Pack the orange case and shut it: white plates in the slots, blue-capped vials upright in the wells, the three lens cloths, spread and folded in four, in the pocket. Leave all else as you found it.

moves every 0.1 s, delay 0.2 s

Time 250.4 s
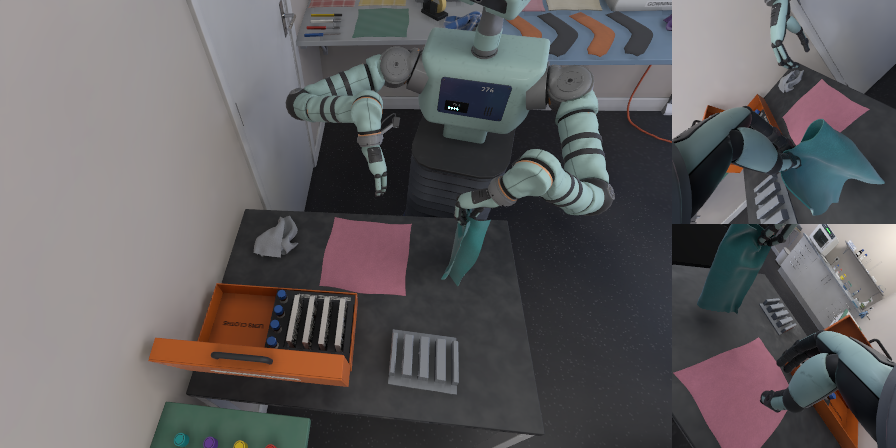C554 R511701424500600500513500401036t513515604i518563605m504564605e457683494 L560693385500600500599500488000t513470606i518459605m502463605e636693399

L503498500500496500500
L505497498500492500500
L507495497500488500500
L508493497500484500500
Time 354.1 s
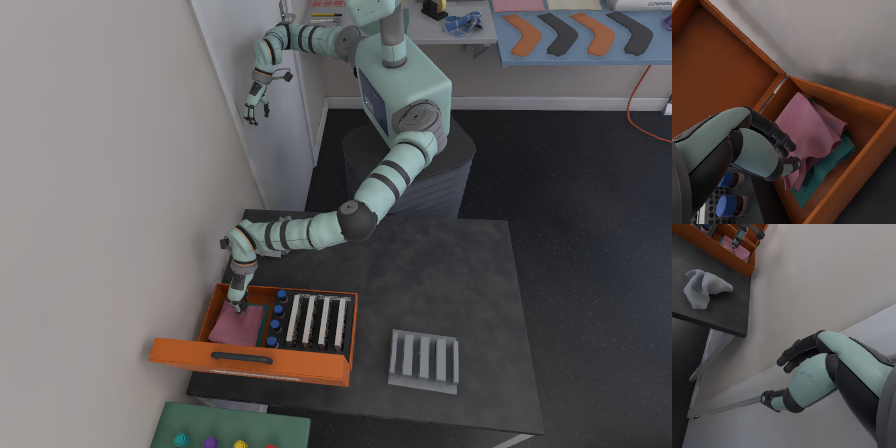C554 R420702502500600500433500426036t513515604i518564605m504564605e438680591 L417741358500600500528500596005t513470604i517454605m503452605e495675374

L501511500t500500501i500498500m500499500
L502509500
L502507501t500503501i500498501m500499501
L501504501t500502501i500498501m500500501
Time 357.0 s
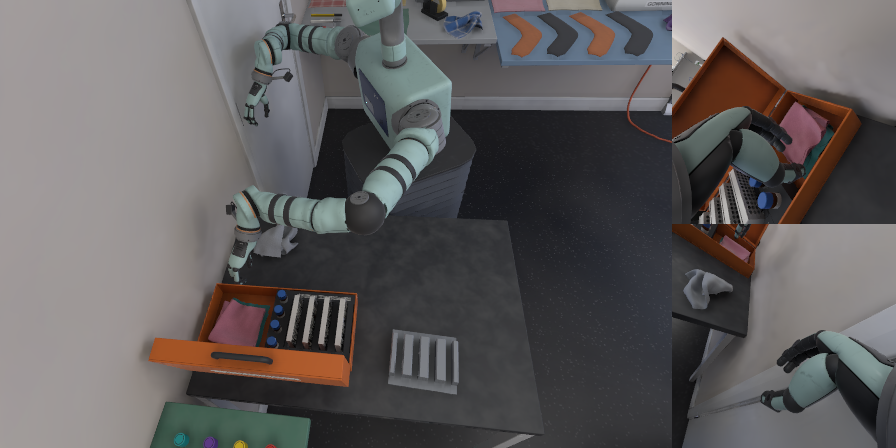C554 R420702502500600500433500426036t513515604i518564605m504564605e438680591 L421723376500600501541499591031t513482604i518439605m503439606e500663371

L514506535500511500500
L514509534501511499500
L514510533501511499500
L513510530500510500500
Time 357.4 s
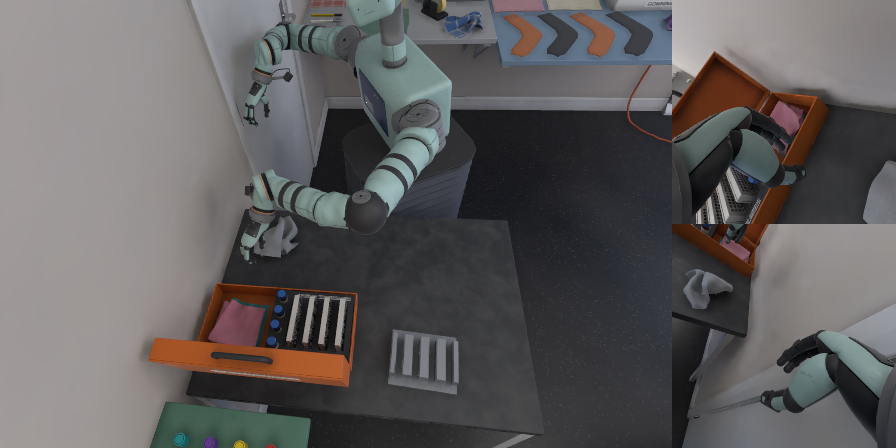C554 R420702502500600500433500426036t513515604i518564605m504564605e438680591 L427725392500600500554500584032t513483604i518439605m503439606e501663371

L511509526500508500500
L508506519501506500500
L506503513501504500500
L504501507
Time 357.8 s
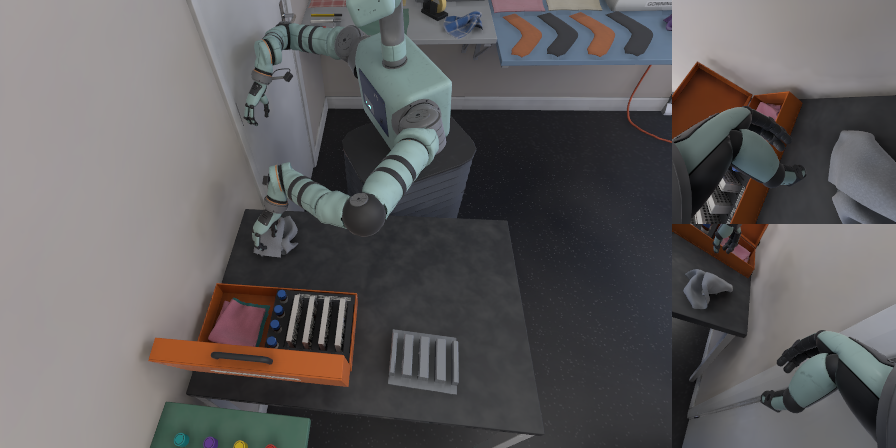C554 R420702502500600500433500426036t513515604i518564605m504564605e438680591 L431729403499600500565501576032t513483604i518439605m503439606e500665371

L502499502500501500500
hold
hold
L501500500500504500500t500498500i500502500m500502500
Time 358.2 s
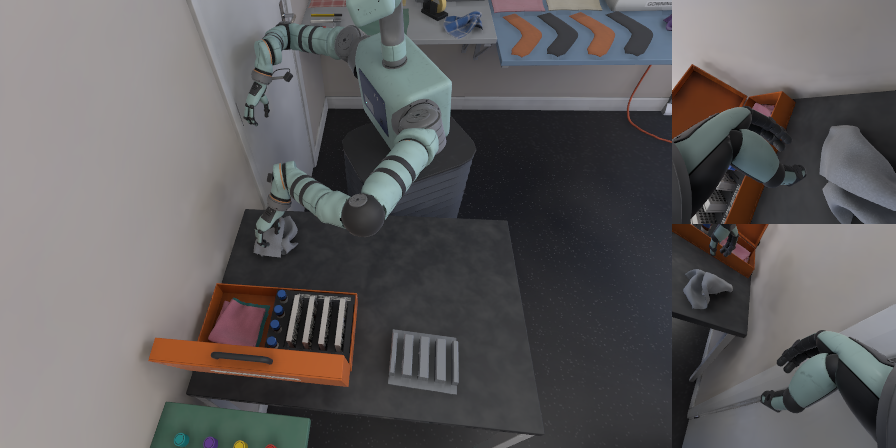C554 R420702502500600500433500426036t513515604i518564605m504564605e438680591 L432730405500600500566500575032t513483604i518439605m503439606e500666371

L501502500500508500500t500495499i500503499m500502499
L501504501500512500500t500498500i500502500
L501505501500516501500t500495499i500503499m500502499e508503496
L500505502500518501500t500501500i500500501m500500501e510503495
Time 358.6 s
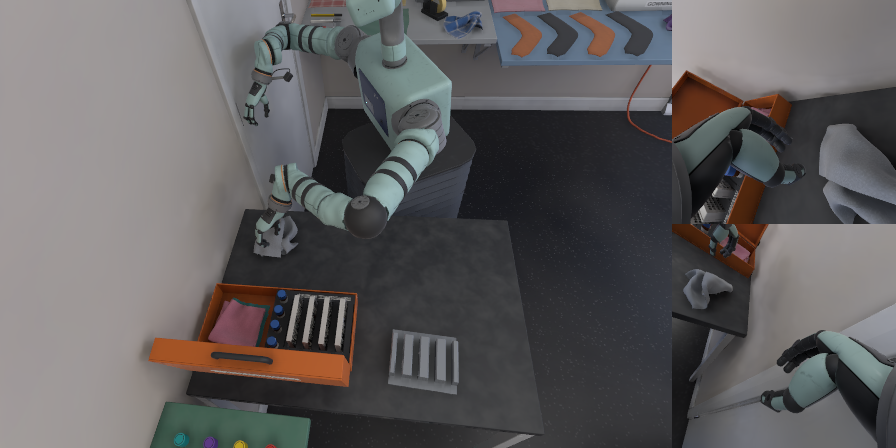C554 R420702502500600500433500426036t513515604i518564605m504564605e438680591 L432731405500600500574500567027t513480604i518441605m503441605e502667370

L501505502500517501500
L501506501500517501500t500502501
L501506501500518501500
L500505502500518501500m500500499
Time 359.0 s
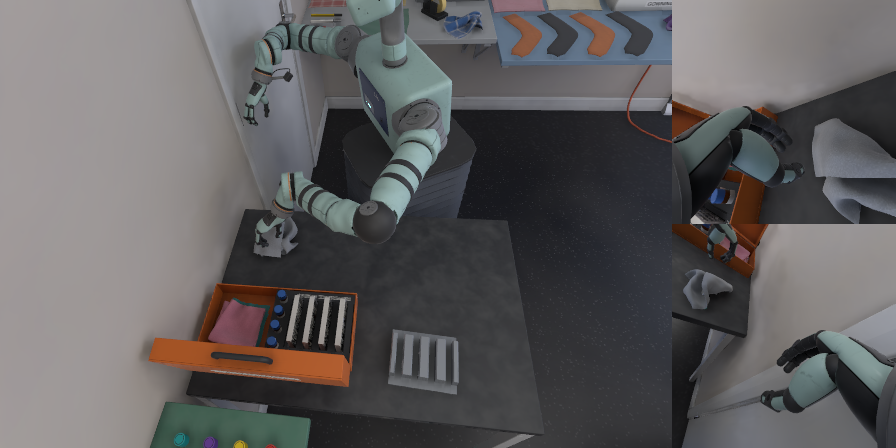C554 R420702502500600500433500426036t513515604i518564605m504564605e438680591 L432735405499600500589501545027t513480604i518441606m503441606e507669368

L500505502500517501500
L501505501500517501500
L501506501500517500500
L500506501500517500500
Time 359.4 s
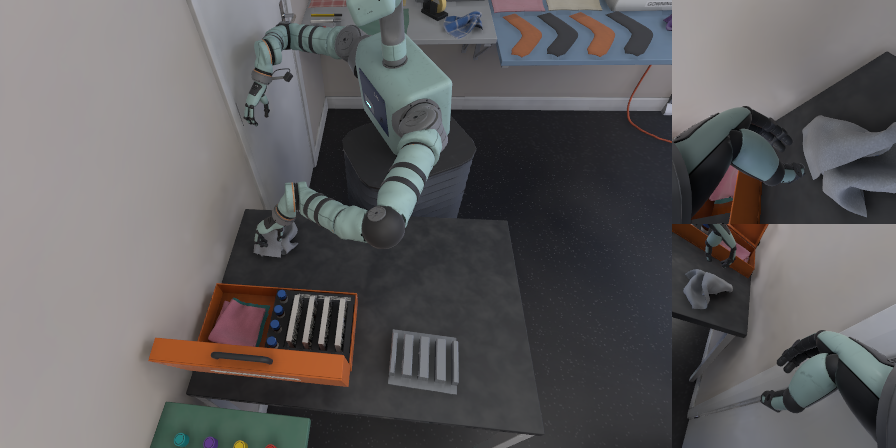C554 R420702502500600500433500426036t513515604i518564605m504564605e438680591 L432738406498600500598502519027t513480605i518441606m503441605e511670366

L501507501500517501500
L501514501500512501500
L501520502500507500500
L500519502500505500500
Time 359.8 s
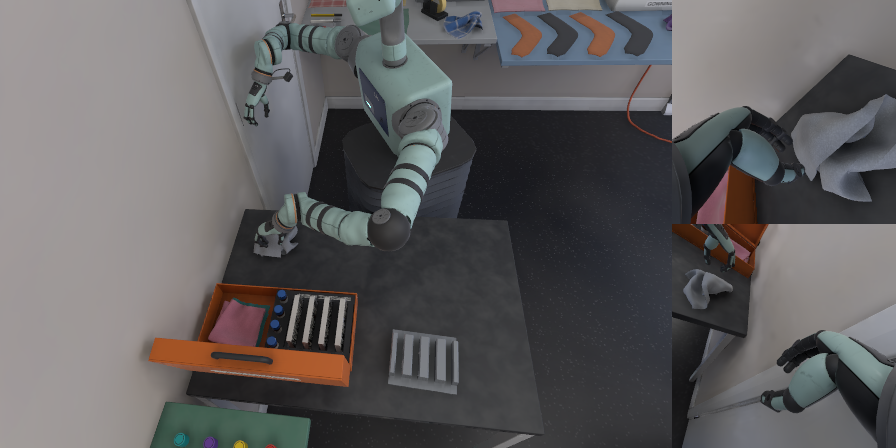C554 R420702502500600500433500426036t513515604i518564605m504564605e438680591 L431742406497600500600503496027t513480605i518441606m503441605e513672365

L501517502500504500500
L501512501500503500500
L501508501
L501504500500501500500i500500499
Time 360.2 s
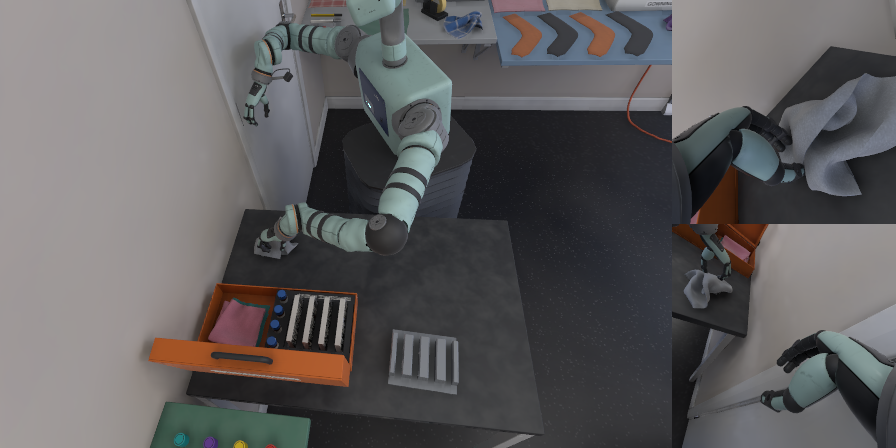C554 R420702502500600500433500426036t513515604i518564605m504564605e438680591 L431750407498600500599502490027t513480605i518441606m503441605e512676366

hold
hold
hold
hold
hold
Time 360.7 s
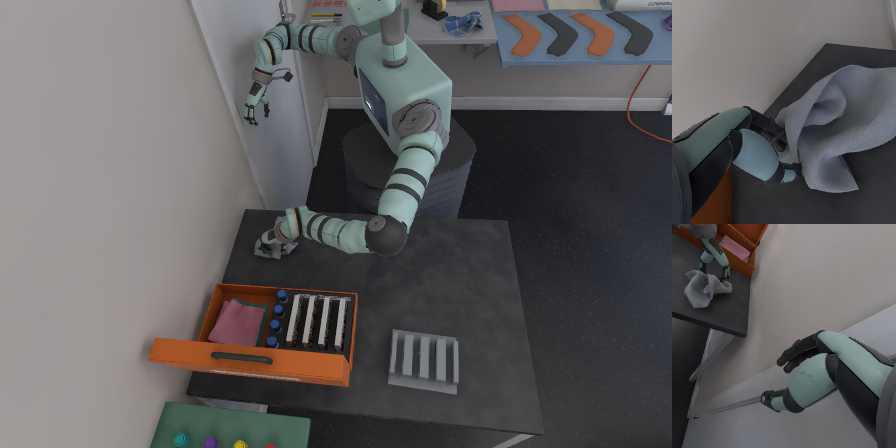C554 R420702502500600500433500426036t513515604i518564605m504564605e438680591 L431752407498600500599502489027t513480605i518441605m503441605e511677366

L501500501
hold
hold
L501500500i501500501
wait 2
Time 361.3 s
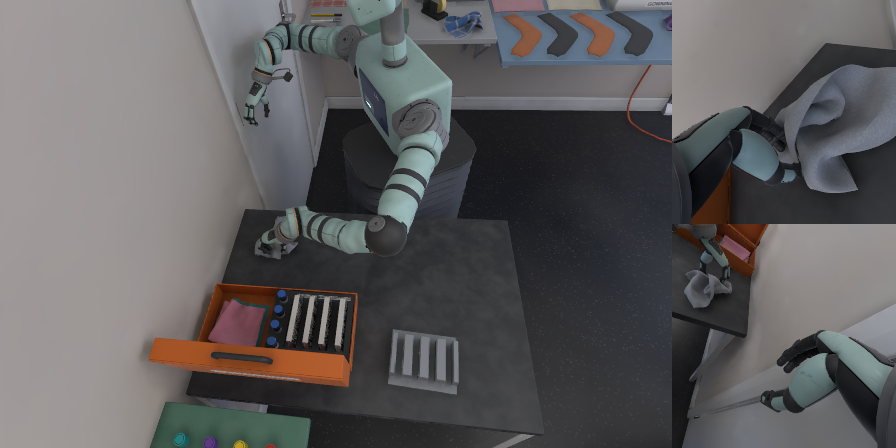C554 R420702502500600500433500426036t513515604i518564605m504564605e438680591 L431752407498600500599502489027t513480605i518441605m503441605e511678366

hold
L501500500i500499500
hold
L501500501i499499500
hold
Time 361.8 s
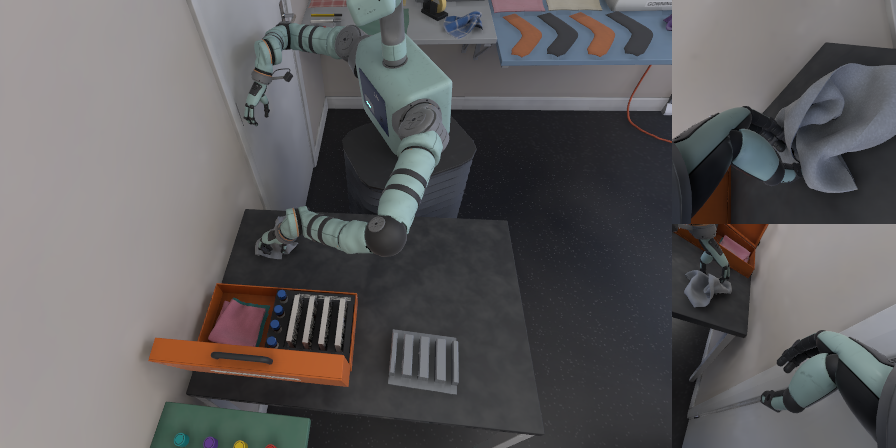C554 R420702502500600500433500426036t513515604i518564605m504564605e438680591 L431752407498600500599502489027t513480605i518441606m503441605e511678366

Li499499500
hold
L501500500500500501500
L501500500500500502500
L501500500501500504500
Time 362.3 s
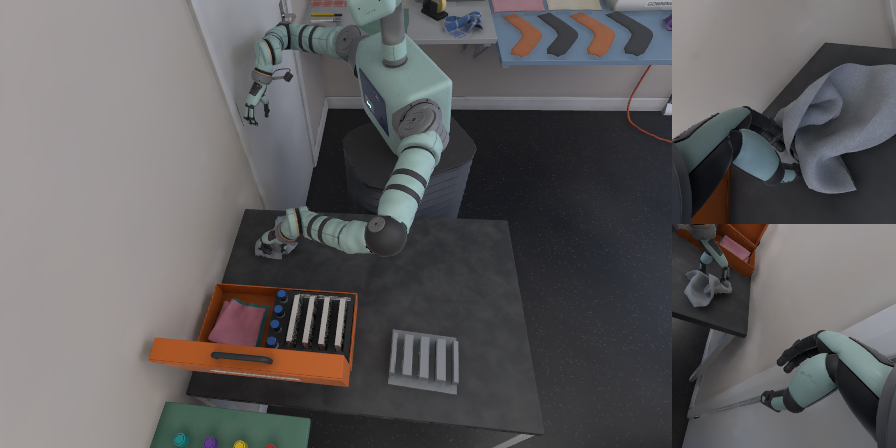C554 R420702502500600500433500426036t513515604i518564605m504564605e438680591 L431752407497600500599503489027t513480605i517441605m503441605e511678366

L501501500501500506500
L501501500501500506500i501499500
L501501500500500505500
L501500500500500504500
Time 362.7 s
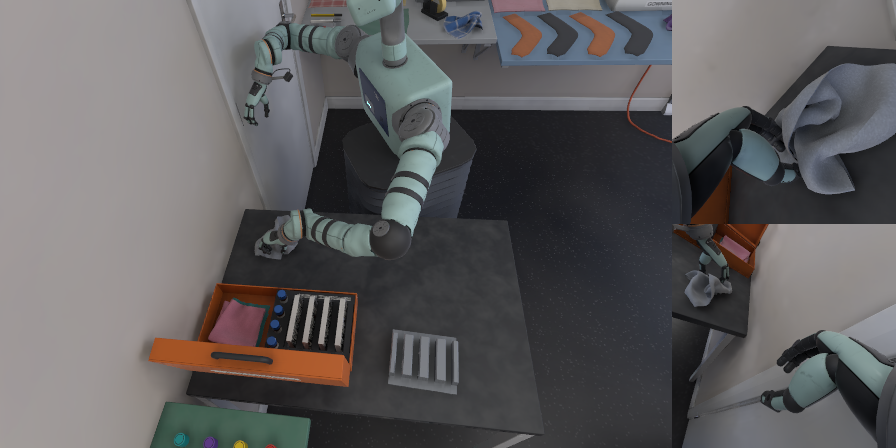C554 R420702502500600500433500426036t513515604i518564605m504564605e438680591 L431753407490599502599511489027t513480605i517441605m503441605e514681365

L501500500
hold
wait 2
L500501500
hold
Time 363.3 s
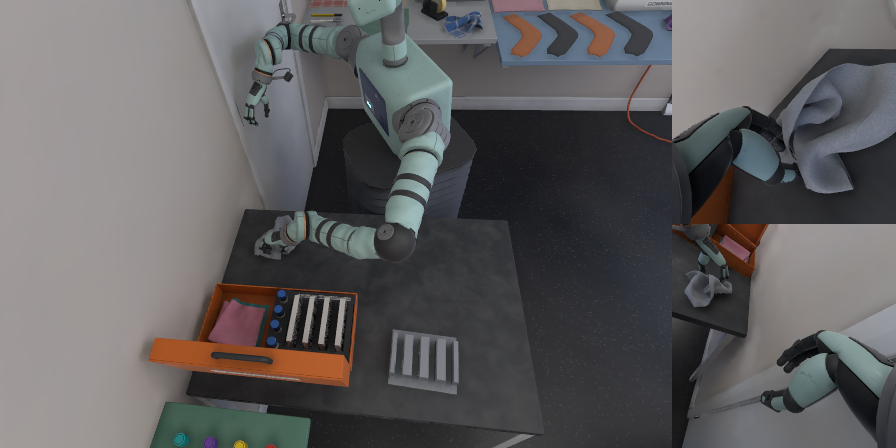C554 R420702502500600500433500426036t513515604i518564605m504564605e438680591 L431753407486599502598514489027t513480605i518441605m503441605e516683365

hold
L501500500t500500499i499499500
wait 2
L500500500t500501500
Lt500498500i500501500
L501500500t501493499i500504499m500502499
Lt501488498i500508498m500504499
hold
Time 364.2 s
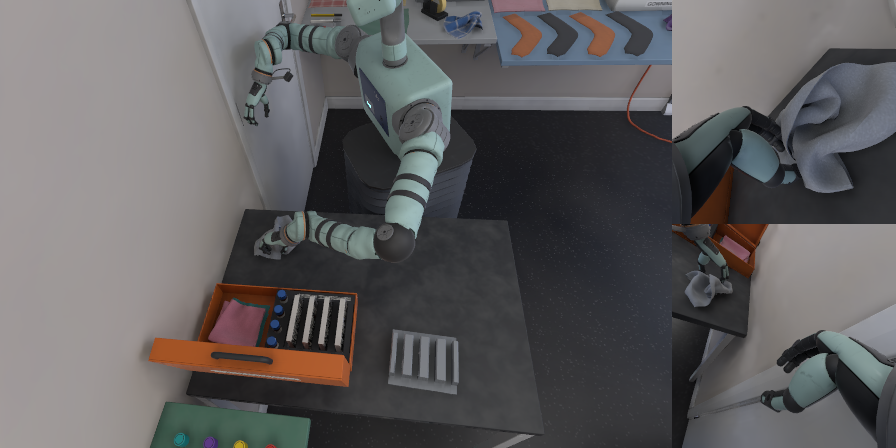C554 R420702502500600500433500426036t513515604i518564605m504564605e438680591 L431753407486599502598514489027t513480604i517441605m503441605e516683365

Lt500494499i500505499
Lt500500501i500502500
Lt500503501i500500501m500500501
Lt500499500i500502500m500502500
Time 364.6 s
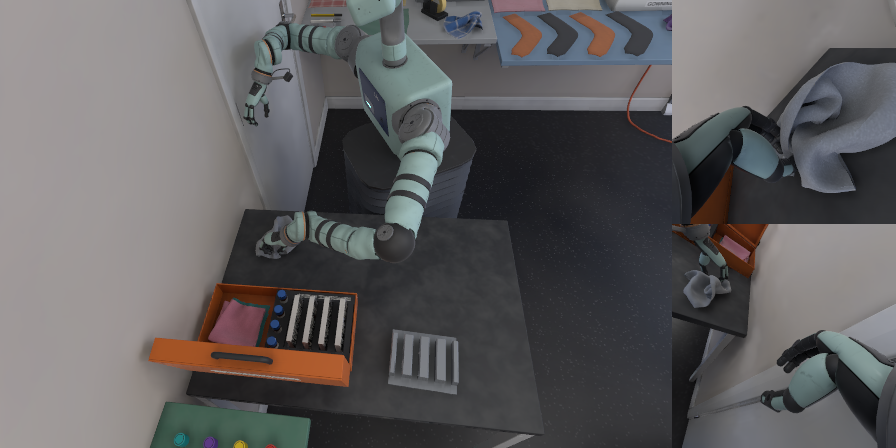C554 R420702502500600500433500426036t513515604i518564605m504564605e438680591 L431753407486599502598514489013t513471603i517446604m503445604e516683365

L501500500t501491497i500507498m500505499
Lt501486495i500511497m500506498
L501501500t501487495
Li500507498m500504499
Li500507498
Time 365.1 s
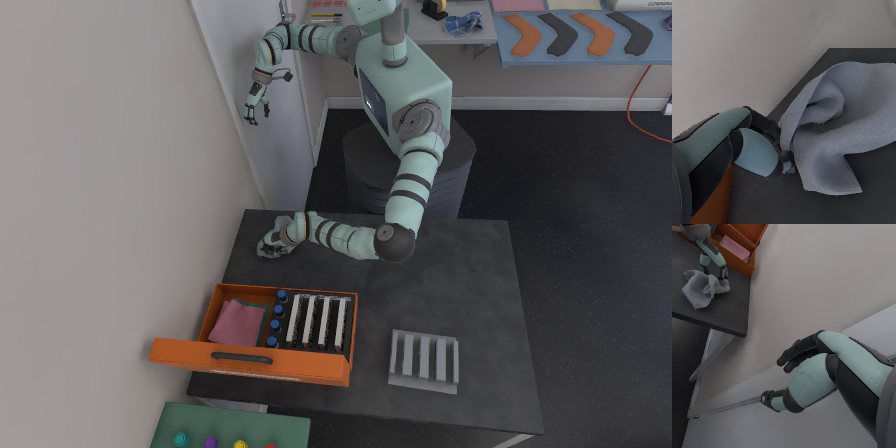C554 R420702502500600500433500426036t513515604i518564605m504564605e438680591 L431754407486599502598514489001t514464601i517452603m503450603e516683365

Lt501492497
Lt501491497i499508498m500503500
hold
Lt501490496i499509497m500504499
Lt501489496i500510497
Lm501504499
hold
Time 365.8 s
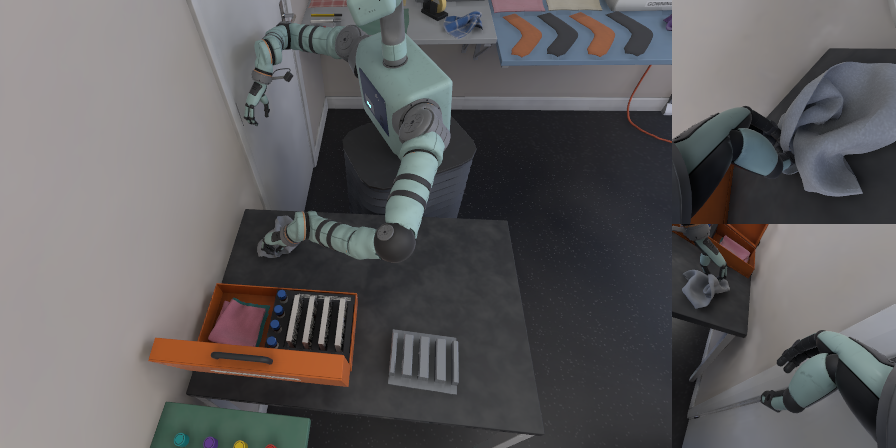C554 R420702502500600500433500426036t513515604i518564605m504564605e438680591 L431753407486599502598514489000t514464602i518452604m504453604e516683365

Lt501488495i499510496
Li499511496m500504499
Lt501487495
hold
Lm500504498
L501501500t501486494i500512496m500505498
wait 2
L501501500
Li499512495
Lt501485494m500505498
hold
L501499500
L501494500500500499500m501506498
L501486500500500498500
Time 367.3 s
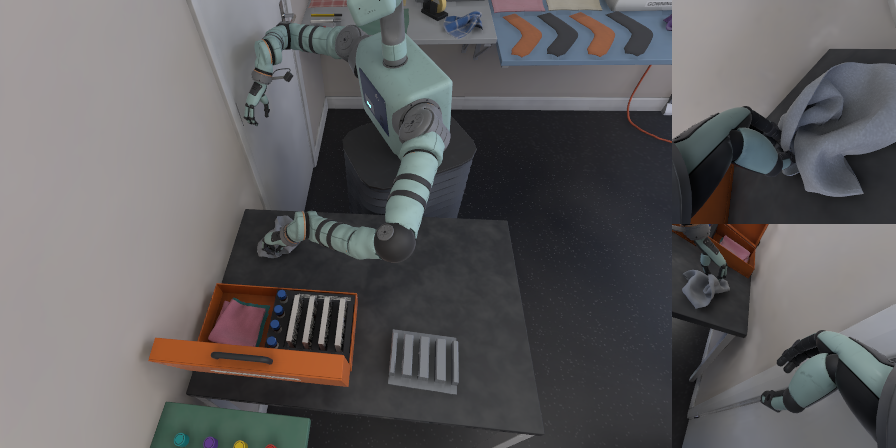C554 R420702502500600500433500426036t513515604i518564605m504564605e438680591 L431753407486599502598514489000t514464603i517453605m503454605e516683365

L500477500499500497500
L500473501499499497500i500513495
L501472502500498497500t501484493m500506497
L501471503500497497500
